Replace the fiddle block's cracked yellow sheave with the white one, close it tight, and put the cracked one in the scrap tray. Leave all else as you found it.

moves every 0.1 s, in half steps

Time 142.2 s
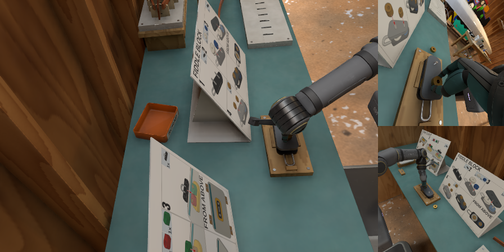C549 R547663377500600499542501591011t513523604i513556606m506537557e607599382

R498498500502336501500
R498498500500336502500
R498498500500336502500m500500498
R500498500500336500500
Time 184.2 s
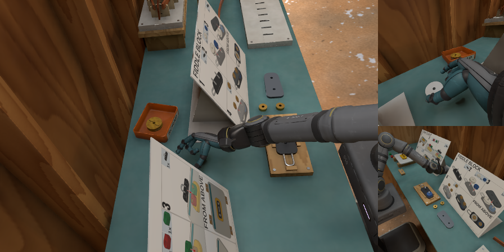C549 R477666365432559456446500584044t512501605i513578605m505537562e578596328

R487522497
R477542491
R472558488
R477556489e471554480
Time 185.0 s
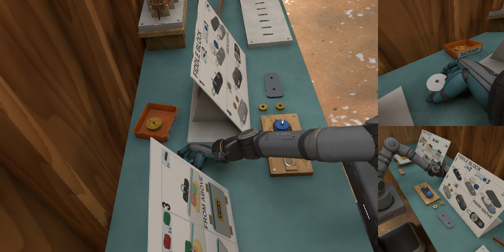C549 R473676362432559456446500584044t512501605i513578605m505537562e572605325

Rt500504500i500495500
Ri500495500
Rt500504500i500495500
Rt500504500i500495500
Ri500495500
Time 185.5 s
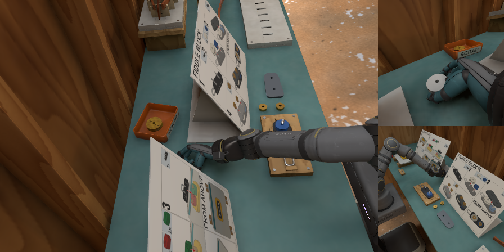C549 R473676362432559456446500584037t512505605i513572605m505537562e572606325

Rt500503500i500495500
Rt501503500i500495500
Rt501500500i500498500
Rt501505500i501495500m500500499
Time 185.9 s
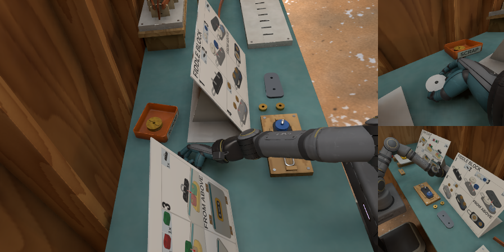C549 R473676362432559456446500584033t513507605i512568605m505537562e572606325

Rt500509499i501491499m500500497
Rt500511499i501490499
Rt500512499i501488498m500500497
Rt501512499m500500497
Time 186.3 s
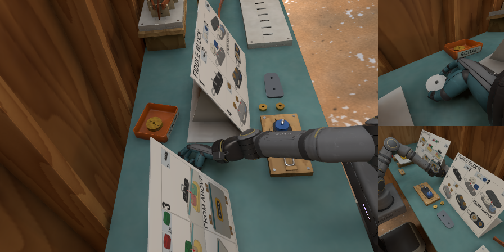C549 R473676362432559456446500584031t512508604i513567605m505537559e572606325

hold
Rm500500497
hold
hold
R511478503500502500500m500500498
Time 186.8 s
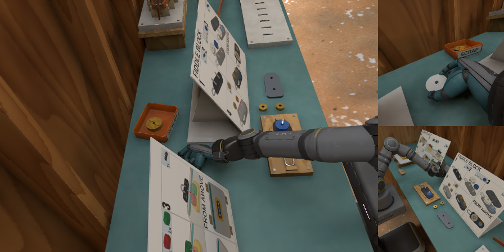C549 R473676362432559456446500584031t512508604i513566605m505537555e572606325

R526456506500508500500
R559440506500524500500
R589438501500542500500m500501498e600460439
R615442491500556500500e630482407
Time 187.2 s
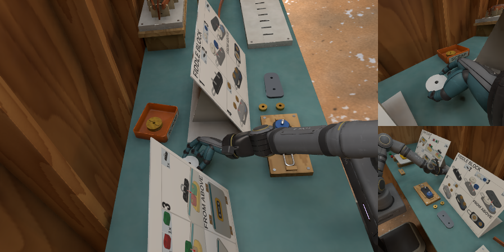C549 R482668363427559466457500590031t512508604i513566605m505538553e580599322

R627444479500564500500e651508391
R627446457500564500500e665534390
R620448434500564500500
R609452408500558500500
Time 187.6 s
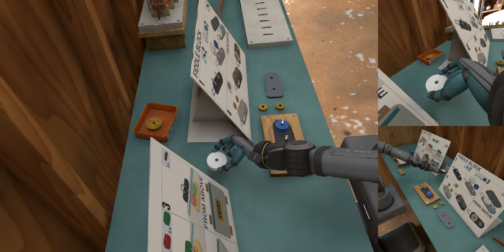C549 R501660358420560492490500599031t512508604i513566605m505538552e604602305

R601456391500554502500
R591460383500550502500
R583466385500546502500
R567472401500538500500e561540489
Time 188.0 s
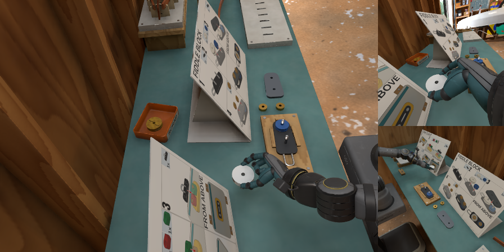C549 R515654341420559513516500599031t512508604i513566605m505538552e625612298

R549480424500528500500e538522497
R530486454500518500500e518510500
hold
hold
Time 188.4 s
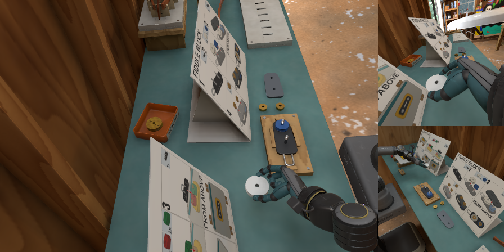C549 R521652333422559521526500597031t512508604i513566605m505538552e630615297

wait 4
R499500502
R497500503
hold
hold
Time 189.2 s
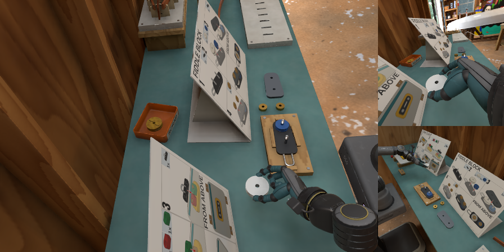C549 R521652333422559521526500597031t512508604i513566605m505538552e629615297

R499500502
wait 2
B498498500
B492491500
B483480499
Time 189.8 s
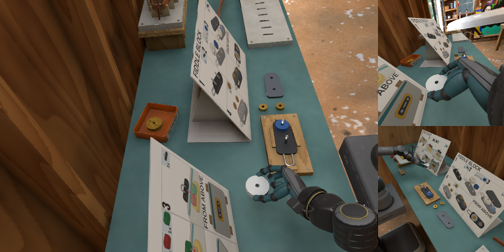C549 R521652334422559521526500597031t512508604i513566605m505538552e630615298

B474468499
B467460498
B462454498
B459450498
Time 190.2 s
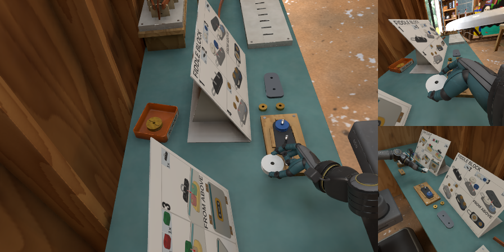C549 R532652347422559521526500596031t512508604i513566605m505538552e642615313

B457448498
B458449498
B462454498
B468461499
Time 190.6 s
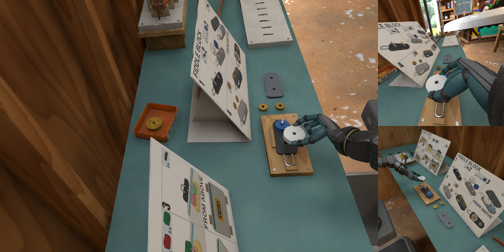C549 R551651370422559522527500596031t512508604i513566605m505538552e659615333

B475470499
B483480500
B492490500
hold
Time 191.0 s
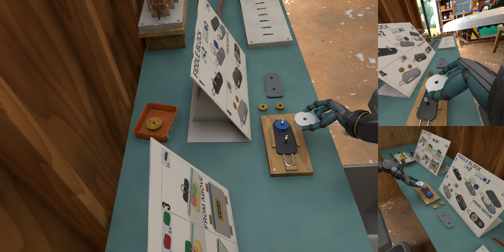C549 R559651379422559522527500596031t512508604i513566605m505538552e667615342

hold
hold
hold
hold
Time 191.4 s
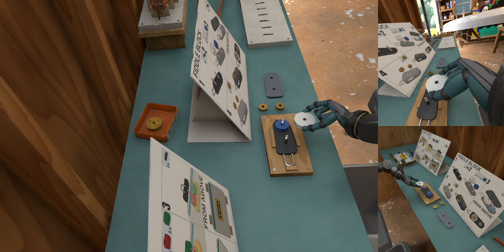C549 R558652379422559522527500596031t512508604i513566605m505538552e667615342

hold
R481508497500508500500
R461518491500514500500
R443528486500522500500
R441538486500522500500
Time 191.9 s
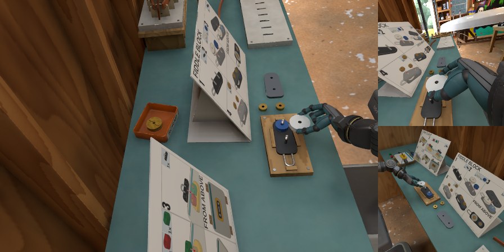C549 R555653378423559525531500595031t512508604i513566605m505538552e660618340

R456540491498516500500
R474540496
R490528501
R496516501
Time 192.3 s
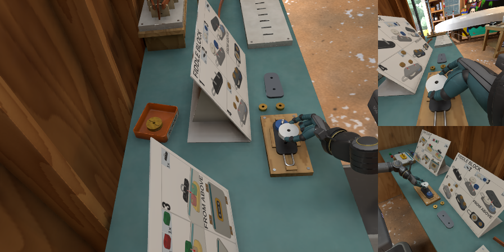C549 R549660377425559532539500592031t512508604i513566605m505538552e652622339

R498506500500500500500
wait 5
R500498502
hold
hold
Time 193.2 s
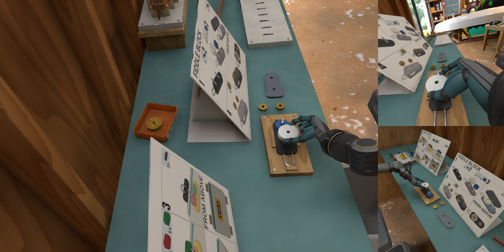C549 R549660377425559532539500592031t512508604i513566605m505538552e652623339

hold
R500500502
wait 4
R499500502498500500500
R497500503
R497504503
R497508503
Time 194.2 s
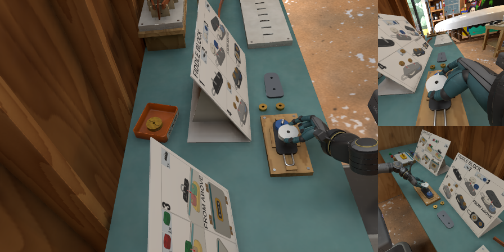C549 R548661377425559531539501592031t512508604i513566605m505538552e652623339

R499512502
R499514502
hold
hold
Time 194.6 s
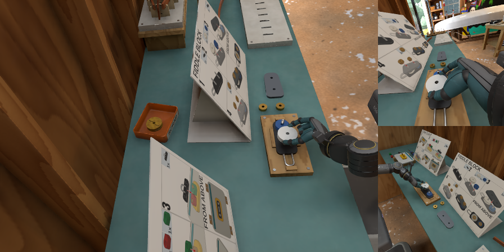C549 R548663377425558532539501592031t512508604i513566605m505538552e651624339

hold
R500500502
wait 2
R499508502
R499518502
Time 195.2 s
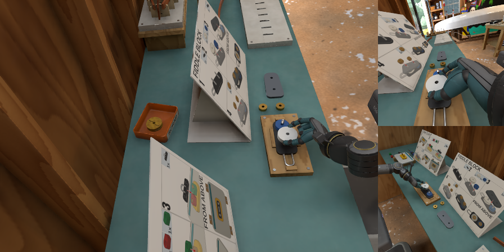C549 R548663377425559531539501592031t512508604i513566605m505538552e651624339

R499526502
R500528502
R500528502
R500526502
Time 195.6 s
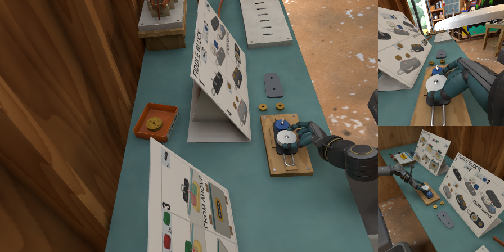C549 R548667377425558532539501592031t512508604i513566605m505538552e651626338

hold
R499510502
hold
hold
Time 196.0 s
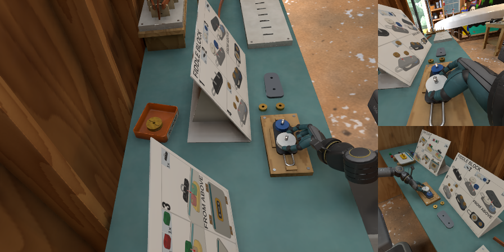C549 R548670377425559531539501592031t512508604i513566605m505538552e651627338

hold
Rt500509499i500491499
Rt500503500i500497500
Rt500499500i500501500
Rt500499500
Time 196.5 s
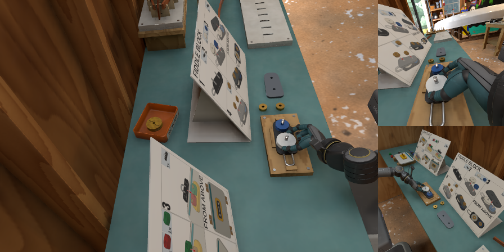C549 R548670377425559531539501592033t512507604i513567605m505538552e651627338

Rt500498500i500502500
Rt500498500i500502500
Rt500495500i500507500m500500502
Rt500493500i500509500m500499505
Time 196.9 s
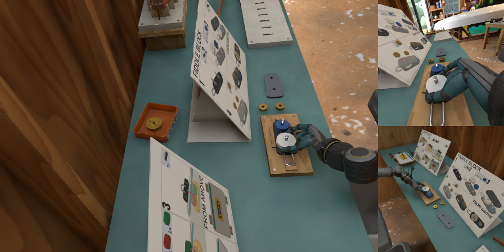C549 R548670377425559531539501592037t512505604i513570605m505538552e651627338

Rt500496500
Rm500500505
Rm500500505
Ri500501500m500500505
